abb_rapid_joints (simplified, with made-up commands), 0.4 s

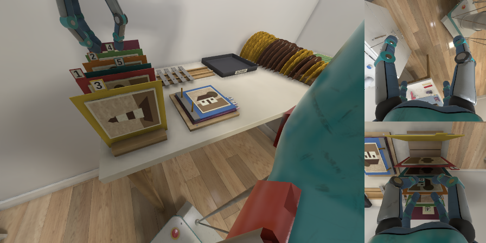R joints 74 45 -59 107 85 -99 53, 427 -148 184, 1 -1 -100, 92 38 1, 39, tips 0 -26 123, 27 0 123, 0 26 123, -26 0 123. L joints 81 105 -58 109 -67 103 -62, 344 467 347, 0 1 -100, 0 -100 -1, 126, tips 0 73 123, 73 0 123, 0 -73 123, -73 0 123. Torso joints 474. Base. Head -45 46. Camera 133 -57 246, 49 -49 -72, -71 -71 0
T_ROB_R: MoveAbsJ [74.3,44.7,-59.3,107.2,85.4,-99.4,52.8], v10, fine, tool0;
T_ROB_R: g_MoveTo 39.0;
T_ROB_R: Set_thumb [0.0,-26.2,122.9];
T_ROB_R: Set_index [26.5,0.0,122.8];
T_ROB_R: Set_middle [0.0,26.2,123.2];
T_ROB_R: Set_ring [-26.1,0.0,122.8];
T_ROB_L: MoveAbsJ [80.6,104.8,-58.3,109.5,-67.2,103.2,-62.0], v10, fine, tool0;
T_ROB_L: g_MoveTo 126.1;
T_ROB_L: Set_thumb [0.0,72.7,123.1];
T_ROB_L: Set_index [72.8,0.0,123.1];
T_ROB_L: Set_middle [0.0,-72.8,123.1];
T_ROB_L: Set_ring [-72.8,0.0,123.1];
Set_torso [474.1];
Set_base [0.0,0.0,0.0];
Set_head [-45.0,45.9];

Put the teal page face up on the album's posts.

T_ROB_R: MoveAbsJ [73.7,44.9,-59.4,107.6,84.8,-98.8,52.8], v10, fine, tool0;
T_ROB_R: g_MoveTo 31.5;
T_ROB_R: Set_thumb [0.0,-22.2,122.9];
T_ROB_R: Set_index [23.0,0.0,122.8];
T_ROB_R: Set_middle [0.0,21.7,123.2];
T_ROB_R: Set_ring [-22.1,0.0,122.8];
Set_head [-44.9,45.9];
